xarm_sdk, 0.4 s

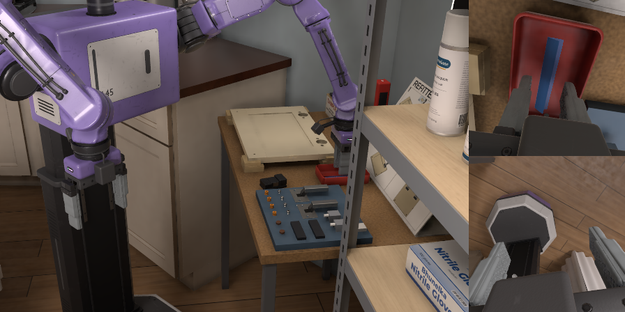R 341 -250 981, 0 0 -100, -1 -100 0, 94. L 427 505 820, 0 0 -100, 77 -64 0, 36. Base. Camera 1145 -757 1548, -60 67 -44, 74 67 1
right.set_servo_cartesian([341.0, -249.6, 980.6, -180.0, 0.2, -0.4])
right.set_gripper_position(850)
left.set_servo_cartesian([427.0, 505.1, 820.3, 179.9, -0.1, 50.4])
left.set_gripper_position(321)
base.move(0.0, 0.0, 0.0)

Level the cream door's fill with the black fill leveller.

right.set_servo_cartesian([340.5, -250.3, 980.6, -179.9, 0.1, -0.4])
left.set_servo_cartesian([370.2, 423.7, 851.4, 180.2, 0.0, 56.2])
left.set_gripper_position(412)
base.move(-0.2, 0.0, 0.0)
